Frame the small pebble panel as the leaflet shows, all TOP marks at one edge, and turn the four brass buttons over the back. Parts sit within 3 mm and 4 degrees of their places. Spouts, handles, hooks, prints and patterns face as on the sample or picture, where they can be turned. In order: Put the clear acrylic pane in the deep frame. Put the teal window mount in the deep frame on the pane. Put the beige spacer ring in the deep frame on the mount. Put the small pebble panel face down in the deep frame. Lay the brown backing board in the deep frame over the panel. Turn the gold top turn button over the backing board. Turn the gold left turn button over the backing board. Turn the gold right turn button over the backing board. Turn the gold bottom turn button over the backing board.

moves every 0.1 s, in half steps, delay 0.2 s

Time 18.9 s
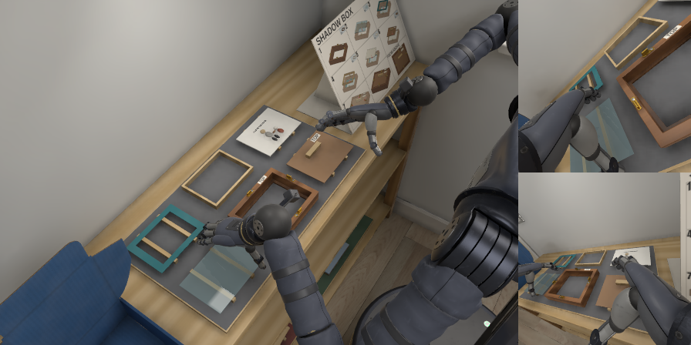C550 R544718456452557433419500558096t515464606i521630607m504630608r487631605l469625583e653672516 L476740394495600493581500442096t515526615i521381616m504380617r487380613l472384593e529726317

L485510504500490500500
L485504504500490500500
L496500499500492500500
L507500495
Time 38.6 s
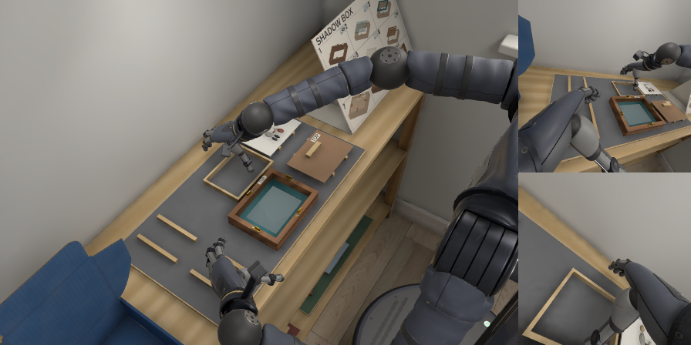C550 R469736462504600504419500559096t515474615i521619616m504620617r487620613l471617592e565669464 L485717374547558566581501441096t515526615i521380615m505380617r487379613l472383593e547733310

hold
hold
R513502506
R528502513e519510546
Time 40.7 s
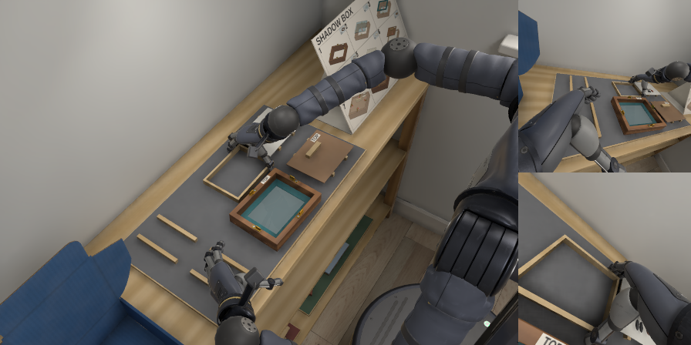C550 R484743468503600504419500559096t515479618i521614620m504614621r488614617l471612597e575674483 L485717374548557566581500441096t515526615i521380615m505380617r487379613l472383593e546733310

Rt500504501i500494502m500497500
Rt500505502i500493503m500497501
Rm500497501r500498500l500497502
Rt499505502r500498501
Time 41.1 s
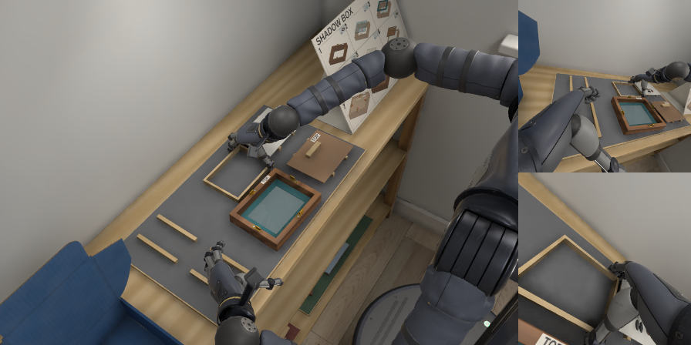C550 R484743468503600504419500559096t515481618i521612621m504612621r487610620l472606601e575674483 L485717374548557566581500441096t515526615i521380615m505380617r487379613l472383593e546733310

Rt499504501i500495502r500498500
Rt499501501i500496502m500499501r501499500
R500494500t499504501i500494502m500498501r501498501
R500482500t499505502r501499500
R500462500t500506502
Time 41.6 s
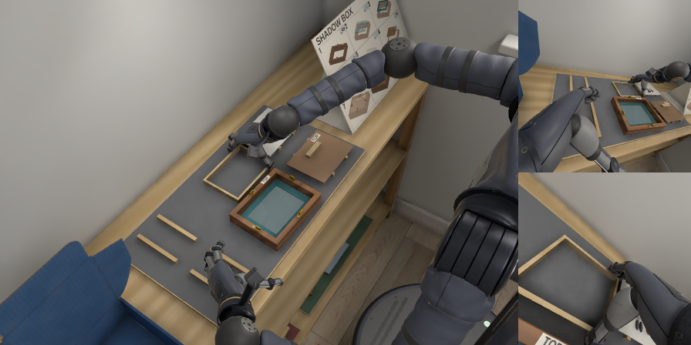C550 R484742468503600504419500559096t515480619i521612621m504611622r487610620l472604602e575674483 L485717374548557566581500441096t515526615i521380615m505380617r487379613l472383593e546733310

R502444498r500497501
R510436485504500499500r500498501e501458506
R526438462509500495500e492454497
R540446439515500492500e492456489
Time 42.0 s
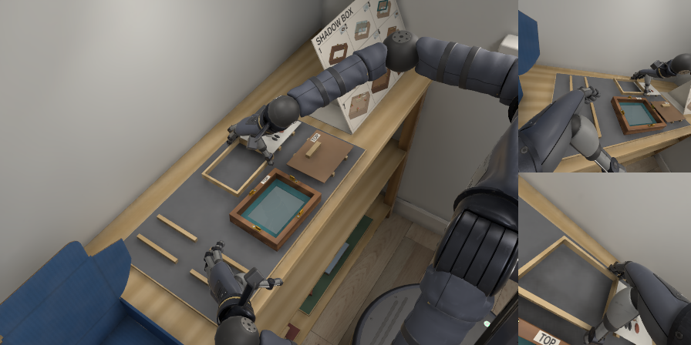C550 R485732467503600505419499559096t516482620i521613620m504612622r487611620l472604602e576668484 L485717374548557566581500441096t515526615i521380615m505380617r487379613l472383593e546733310

R550460425520500491500e482462475
R553470417522500491500t498504501i499493503r501497501e474466461
R553476417522500489500e476486460
R550482425520500491500e476520462
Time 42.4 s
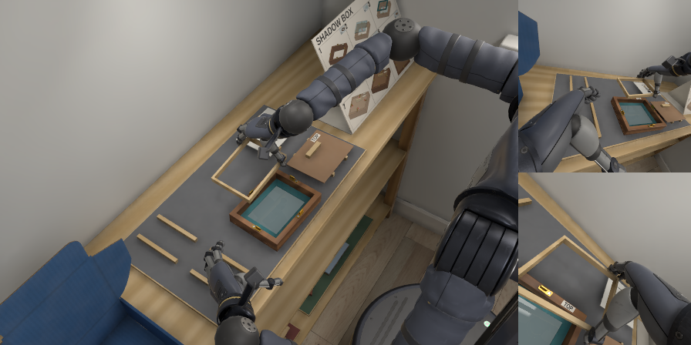C550 R494723455508598517419496559096t516482620i521613620m504612622r487611620l472604602e574661482 L485717374548557566581500441096t515526615i521380615m505380617r487379613l472383593e546732310

R544490436515500492500e481540469 Le502498500
R536498453511500494500e486540474
R527506470e492530485
R515506484502500498500e497518493
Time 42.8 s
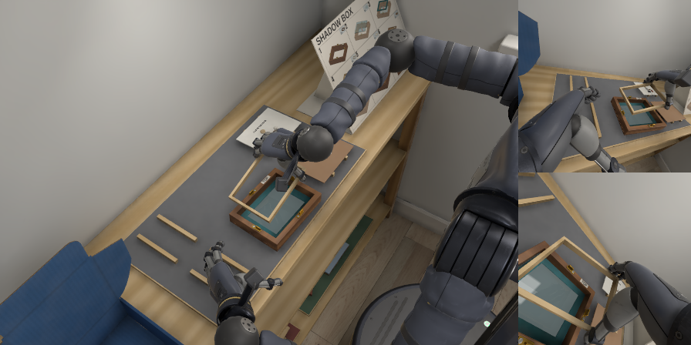C550 R505720439514594531419493558096t515481620i521613621m504612622r487611620l472604602e568665473 L485717374548557566581500441096t515526615i521380615m505380617r487379613l472383593e547732310

R505504493
hold
hold
hold
